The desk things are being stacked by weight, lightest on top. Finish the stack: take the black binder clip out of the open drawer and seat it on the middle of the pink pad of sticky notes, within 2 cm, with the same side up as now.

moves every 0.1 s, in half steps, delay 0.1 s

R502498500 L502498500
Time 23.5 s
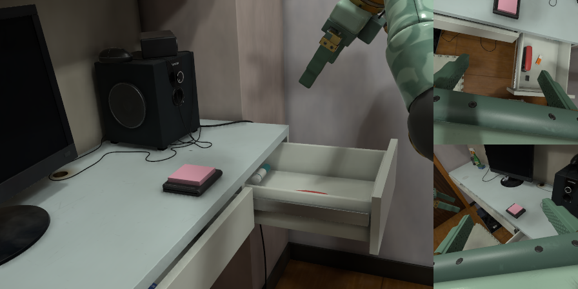C520 R562507522416529454453501588110e629540595 L538540440457582537550487586110e559539363

L503504506500498498500
L507514515499494496500
R500500500 L513528528499486494500
L519542543498478490460
L525552553498474486460e452498565
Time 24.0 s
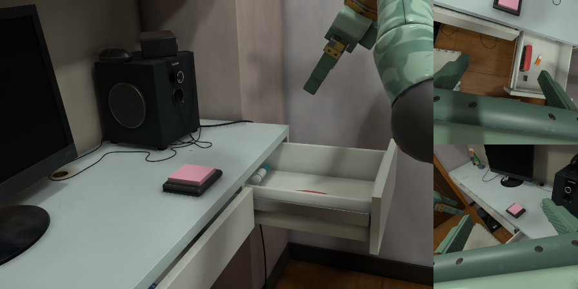C520 R562507522416530454453501588110e629540595 L540544445457584533542486589110e555539366

L528560560497470484460e454486566
L528564560497468482478e459482568
L528564558497468482500e463482571
L526566559497468484500e466486575
L526568559497468484500e468498578
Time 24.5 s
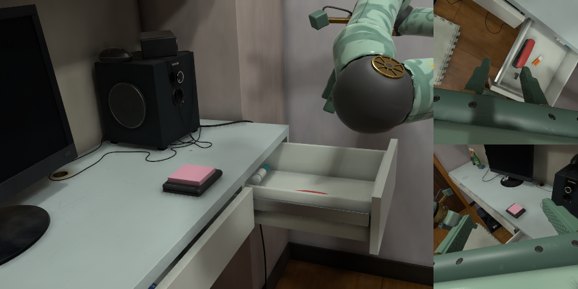C520 R562507522416530454453501588110e629540595 L547561461464591519512485598048e544536385

L528568556497468482500e472510578
L528570556499468482500e480512576
L527572554499468482500e486524575
L525572553497468484500e487538571
L525574551497468484500e493540566
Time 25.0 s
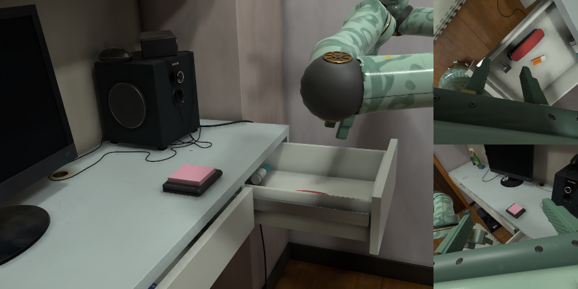C520 R562507522416530454453501588110e629540595 L555581476475597506480489597048e538538406

L524576549499468482500e500548559
L526578546499468482500
L525580542499468482500e508558545
L523582539497468484500e510556537
L520582533497468484500e515562530
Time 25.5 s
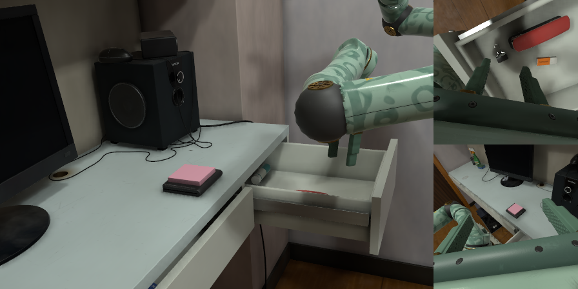C520 R562507522416530454453501588110e629540595 L562603488491600497450498587048e538552423

L519582527499470484500e519568517
L517580517499472484500e517556507
L512564508500478488500e512538502
L507544503501484492500e510528496
L502524502
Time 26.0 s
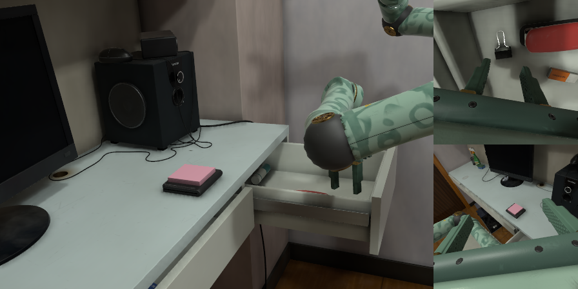C520 R562507522416530454453501588110e629540595 L566623494505600494431508572048e543567428

L502508500
L500500498500498500500
hold
L500498500500500500500
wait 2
L502498500
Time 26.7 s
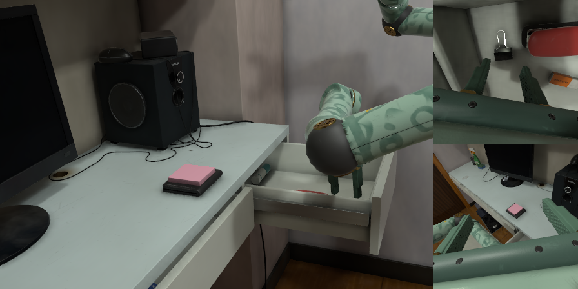C520 R562507522416530454453501588110e629540595 L566626494506600494429509570048e543569427

hold
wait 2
L502508498
L503518493
L505532491
L507542491
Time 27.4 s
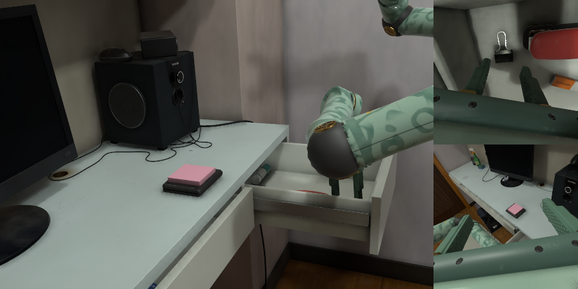C520 R562507522416530454453501588110e629540595 L566628493506600494429509570048e544570427

L505538493
L503526495
L504514497
hold
L500500500
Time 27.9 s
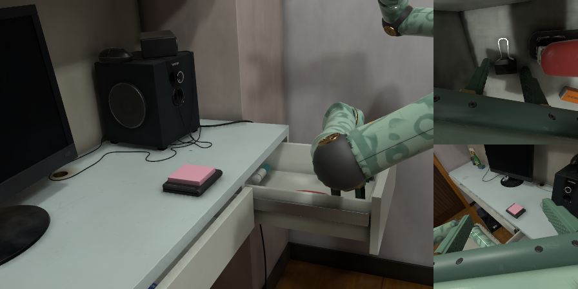C520 R562507522416530454453501588110e629540595 L567636491506600494429509570048e546575425

L500500500500500500474
hold
hold
hold
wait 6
L500486500
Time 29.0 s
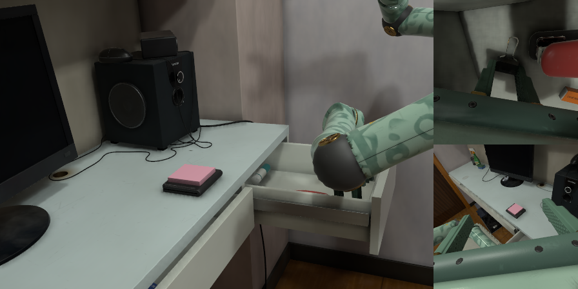C520 R562507522416530454453501588110e629540595 L567636492506600494429509570031e546575425

L500468500
L498442500
L496422501
L489406498
L483398497
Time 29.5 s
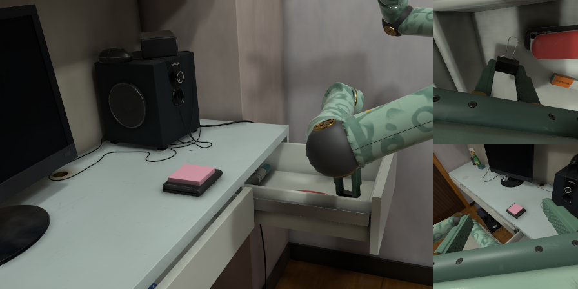C520 R562507522416529454453501588110e629540595 L566622492506600494429509570031e543569425

L474400492
L464404490
L449412486500506502500
L437418484500514502500
L428432484502522502500
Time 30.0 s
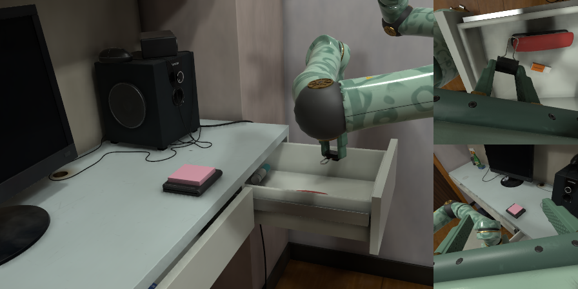C520 R562507522416529454453501588110e629540595 L556597489506600494432508572031e538551423

L422446483502530502500
L418458483502534502500
L418466483505536503500
L416474484505536503500
L414482484505536503500
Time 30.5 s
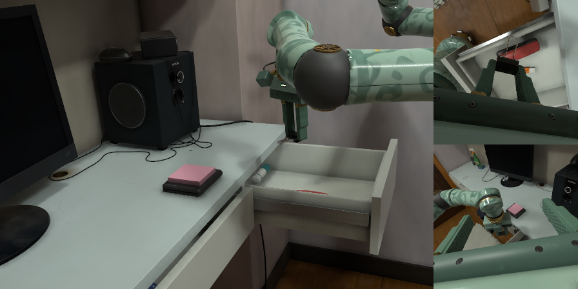C520 R562507522416529454453501588110e629540595 L534584485503600496456505589031e537537416

L410490485505536503500
L412496484505536503500
L413502486503536506500
L411510486503536506500
L406518485505534503500
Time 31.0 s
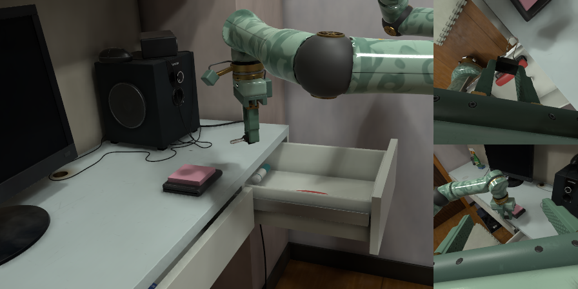C520 R562507522416530454453501588110e629540595 L510583482500600499488501599031e537532415

L406526485505528503500
L415534486503520504500
L425538488501512504500
L446534491
L467526495
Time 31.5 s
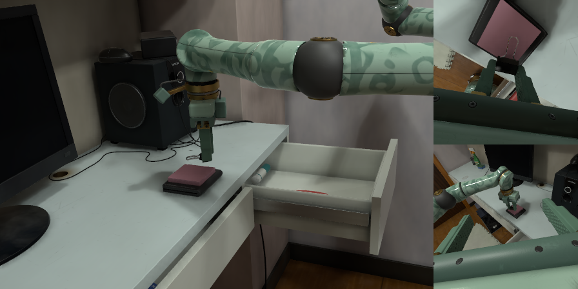C520 R562507522416530454453501588110e629540595 L487591478498600501507499600031e538535424

L486514498
hold
hold
hold
L502500500
L502504500
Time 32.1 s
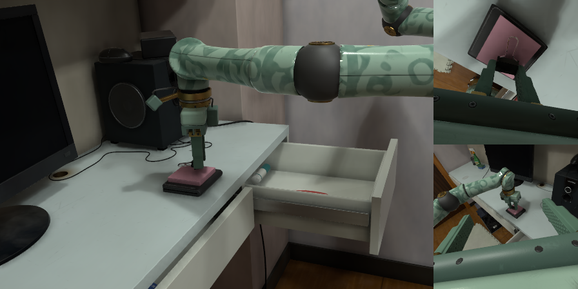C520 R562507522416530454453501588110e629540595 L484593478498600501507499600031e538537428

L502508498
L500510498
L500510498
L502508500
L502506500
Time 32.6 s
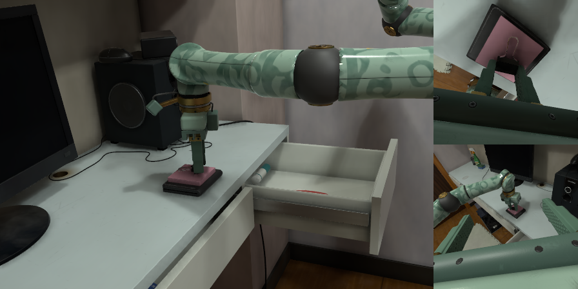C520 R562507522416530454453501588110e629540595 L484596478498600501507499600031e538539428

L500504500
L500504500
L502498500
hold
hold
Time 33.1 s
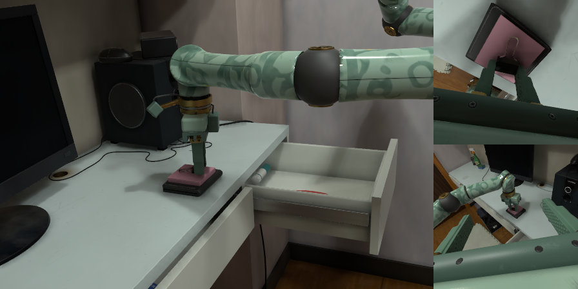C520 R562507522416530454453501588110e629540595 L484597478498600501507499600031e538539428

hold
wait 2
L500498500500500500516
hold
hold
L502488498
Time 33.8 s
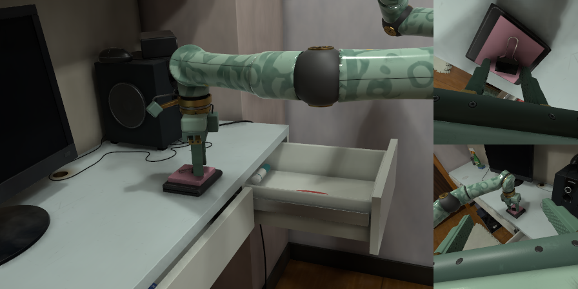C520 R562507522416530454453501588110e629540595 L484596478498600501507499600047e538539428

L502474498500500500540
L504452499501500506540
L506432499500500512534
L508422499502500522500
L508428499501500532500
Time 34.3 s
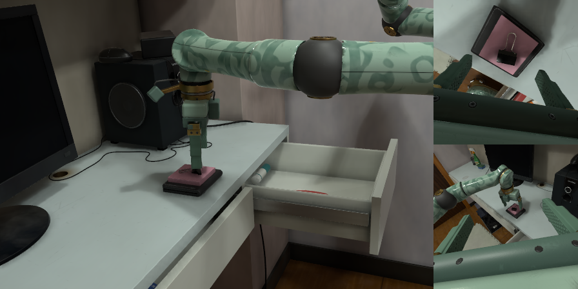C520 R562507522416530454452501588110e629540595 L484587478493600502507499600110e538534424

L510434498502500534500
L514438498501500532500
L516450497502500524500
L516462497500500512500
L512476498501500504500
